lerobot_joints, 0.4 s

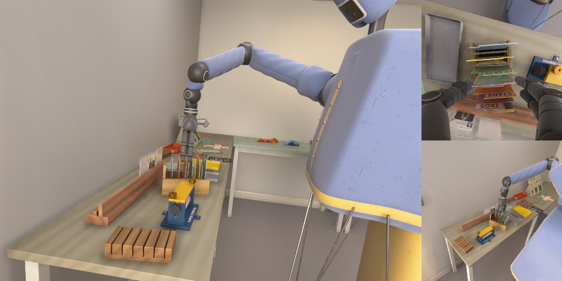R joints 117 35 -122 118 -66 11 61, 674 -162 174, 1 0 -100, -32 95 0, 92, tips 0 -49 176, 15 57 178, -15 72 178. Torso joints 706. Camera 299 844 428, 25 -95 -17, -96 -27 9
{"j1.pos": 117.2, "j2.pos": 34.5, "j3.pos": -121.6, "j4.pos": 118.4, "j5.pos": -66.1, "j6.pos": 11.5, "j7.pos": 61.4, "grip.pos": 60, "thumb_x.pos": 0.0, "thumb_y.pos": -49.4, "thumb_z.pos": 176.2, "index_x.pos": 15.2, "index_y.pos": 56.9, "index_z.pos": 178.3, "middle_x.pos": -15.2, "middle_y.pos": 72.5, "middle_z.pos": 177.8, "t1.pos": 706.1}

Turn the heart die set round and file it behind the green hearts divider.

{"j1.pos": 116.1, "j2.pos": 34.6, "j3.pos": -121.8, "j4.pos": 118.4, "j5.pos": -65.7, "j6.pos": 10.2, "j7.pos": 61.3, "grip.pos": 58, "thumb_x.pos": 0.0, "thumb_y.pos": -47.2, "thumb_z.pos": 176.1, "index_x.pos": 15.2, "index_y.pos": 53.9, "index_z.pos": 178.5, "middle_x.pos": -15.2, "middle_y.pos": 72.8, "middle_z.pos": 177.7, "t1.pos": 706.1}
